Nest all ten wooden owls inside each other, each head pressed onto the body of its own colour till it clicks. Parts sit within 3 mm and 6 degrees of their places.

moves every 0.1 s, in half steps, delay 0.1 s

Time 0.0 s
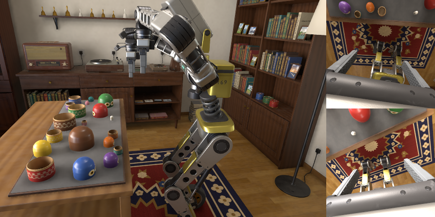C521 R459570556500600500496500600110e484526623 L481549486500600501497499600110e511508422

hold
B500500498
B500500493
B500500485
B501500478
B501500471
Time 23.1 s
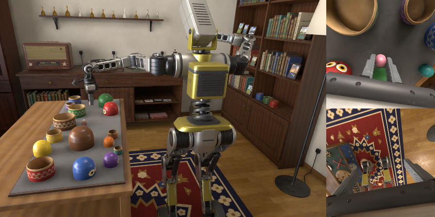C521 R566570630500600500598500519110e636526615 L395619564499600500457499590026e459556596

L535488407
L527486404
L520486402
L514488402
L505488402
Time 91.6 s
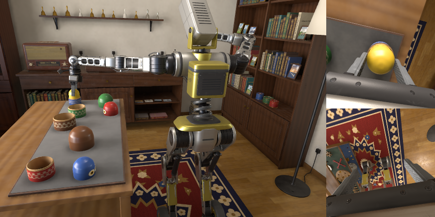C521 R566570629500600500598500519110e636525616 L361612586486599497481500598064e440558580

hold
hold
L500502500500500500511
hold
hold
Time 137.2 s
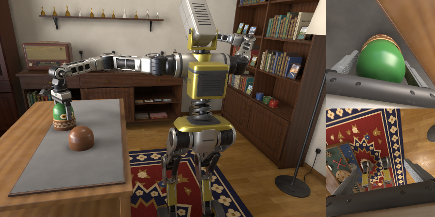C521 R566570629500600500598500519110e636526615 L380613502500600500425500566104e426552558

L504438499
L506428493
L513434484
L522448474
L529462465
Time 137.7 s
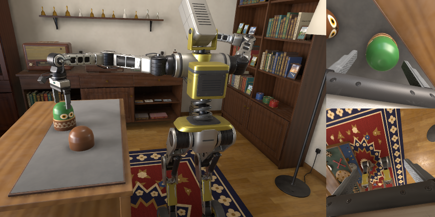C521 R566570630500600500598500519110e636526615 L382596500500600500425500567110e426548557

L535474457
L544486447
L553496437
L559506430
L563516426
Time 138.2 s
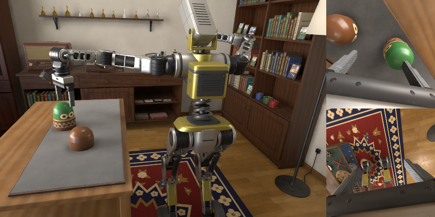C521 R566570630500600500598500519110e636526615 L393590487499600500425500566110e424547551

L565522423
L563522424
L562526427499500498500
L556532433
L538534455
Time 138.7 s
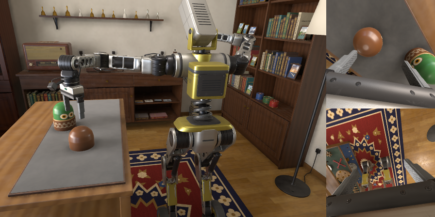C521 R566570629500600500598500519110e636526615 L410596466500600500425500567110e422548537

L521532477
L507520491
hold
L500500500
hold
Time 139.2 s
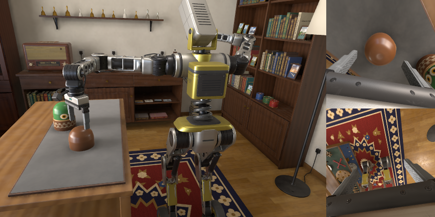C521 R566570629500600500598500519110e636526615 L416602459500600500425500566110e421549531

L500502500
L500520500
L502542499
L502560499
L500570500
L500564500
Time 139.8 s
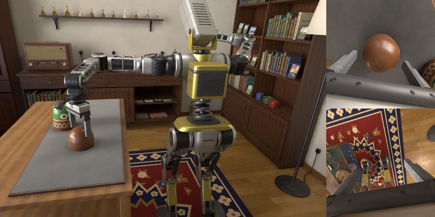C521 R566570629500600500598500519110e636526615 L416613459500600500425500566110e421549531

L500554500
L500538500
L500524500
L500510500
hold
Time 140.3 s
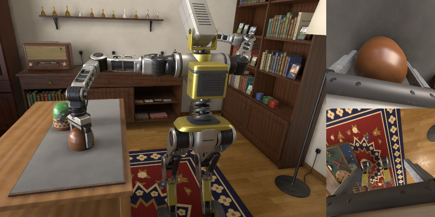C521 R566570629500600500598500519110e636526615 L416624459500600500425500566110e421549529

L500500500
L500500500500500500480
hold
hold
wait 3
L500480500
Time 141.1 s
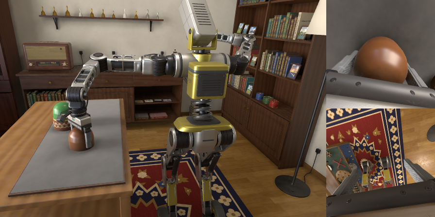C521 R566570629500600500598500519110e636526615 L416624459500600500425500566103e421549529

L500458500
L499434503
L498418505
L491416510
L485422517
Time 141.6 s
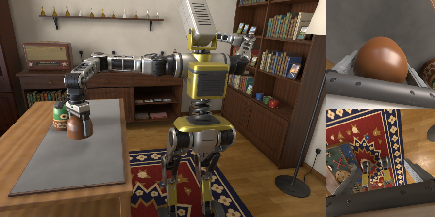C521 R566570629500600500598500519110e636526615 L415608460500600499425500566103e421549532

L478430526
L471436535
L465444542
L461452548
L453462555
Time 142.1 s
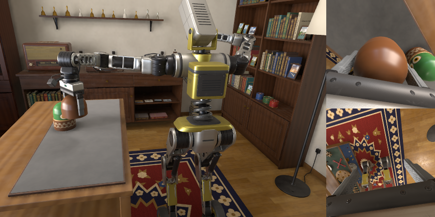C521 R566570629500600500598500519110e636526615 L408590469500600500425500566103e422548538

L447470562
L443476567e510476543
L438482571e514460546
L437486574e515468544
L437494574e511482534
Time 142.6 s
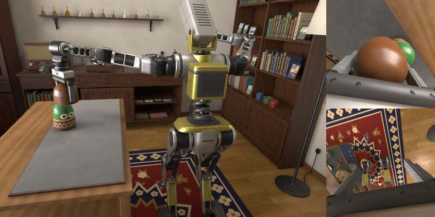C521 R566570630500600500598500519110e636526615 L392583487501600500425501566103e424543549

L444508567
L455522554
L470532533
L485532517
L496520506
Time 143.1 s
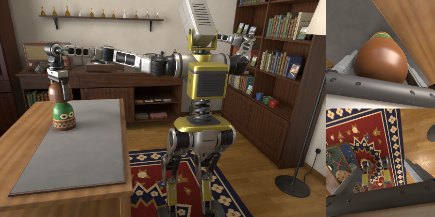C521 R566570629500600500598500519110e636526615 L380588502501600500425501566103e426542556

hold
hold
hold
L502520499
L502542499
L500554500
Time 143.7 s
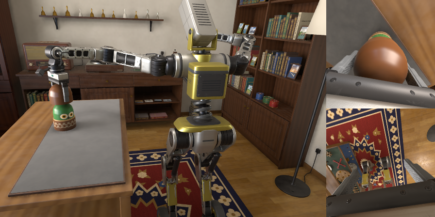C521 R566570629500600500598500519110e636526615 L380591502500600500425500566103e426543557

L500556500
L502556499
L502552499
L500540500
L500528500
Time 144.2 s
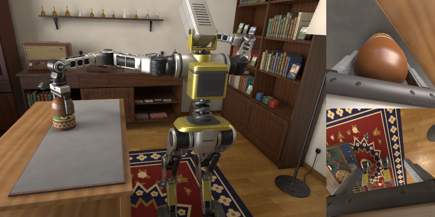C521 R566570629500600500598500519110e636526615 L380606502500600500425500566103e426547558

L500522500
L500518500
L500518500
L500524500
L500524500
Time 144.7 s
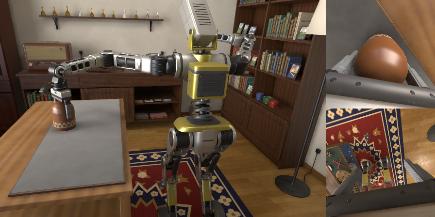C521 R567570630500600500598500519110e636526615 L380611502500600500425500567103e426549557

hold
hold
L501510502
L501498502
L500492500
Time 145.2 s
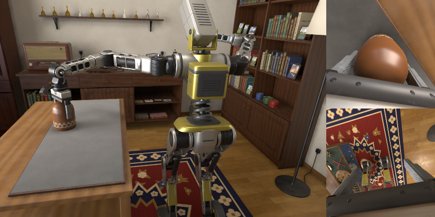C521 R566570629500600500598500519110e636526615 L380611502500600499425500566103e426549557

L502486499
L502486499
hold
hold
hold
L500504500
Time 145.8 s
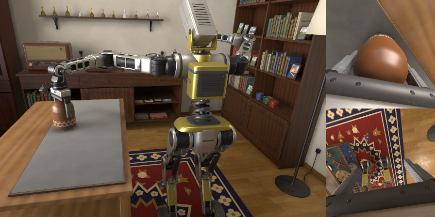C521 R566570629500600500598500519110e636526615 L380610502500600500425500566103e426548557

L500510500500500500510
L500508500
hold
hold
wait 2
L500484500
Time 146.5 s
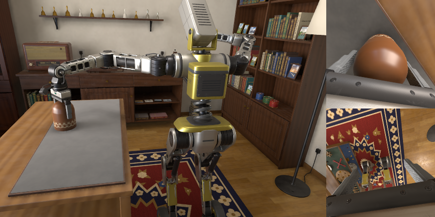C521 R566570629500600500598500519110e636526615 L380611502500600500425500566110e426549557

L500464500
L503448501
L507440502
L517436504e507476512
L529432508
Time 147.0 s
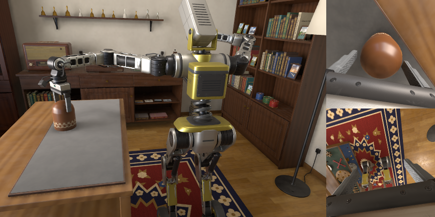C521 R566570629500600500598500519110e636526615 L381600502500600500425500566110e426546558

L543430511
L553430514
L555432515e520464529
L553438514e525442527
L542456509e525446520
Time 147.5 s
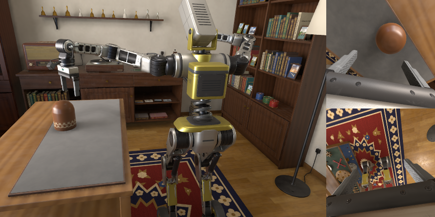C521 R566570629500600500598500519110e636526615 L393581505500600500425500566110e431539566

L528476506e516472513
L514490503e507490508
Le501500502
hold
hold
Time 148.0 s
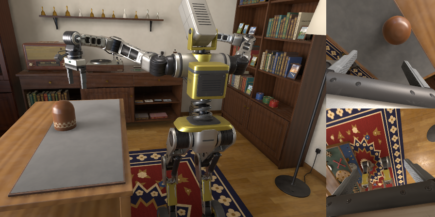C521 R566570629500600500598500519110e636526615 L400574507500600500425500566110e435531569

hold
hold
hold
hold
hold
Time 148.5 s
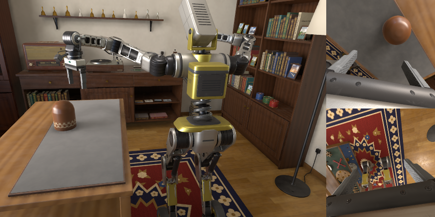C521 R566570629500600500598500519110e636526615 L400574507500600500425500566110e435532569

hold
hold
hold
hold
hold
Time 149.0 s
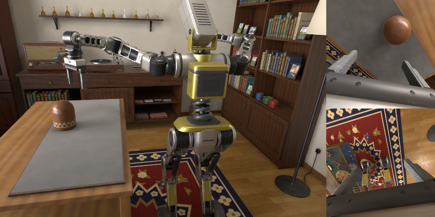C521 R566570629500600500598500519110e636526615 L399574507500600500425500566110e434532569

done
